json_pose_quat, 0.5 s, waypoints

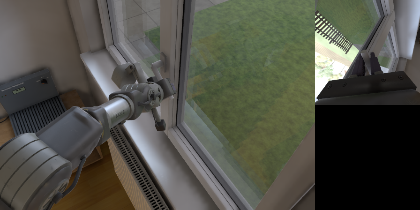R 782 -247 1377, 75 -17 -64, -29 78 -56, 20. Camera 183 -381 2068, 60 17 -78, 26 -97 -1
{"arm": {"position": [0.782, -0.247, 1.377], "rotation": [0.369, -0.259, 0.867, -0.210], "gripper": 0.020}}

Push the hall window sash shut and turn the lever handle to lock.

{"arm": {"position": [0.807, -0.226, 1.340], "rotation": [0.534, -0.155, 0.825, -0.099], "gripper": 0.000}}
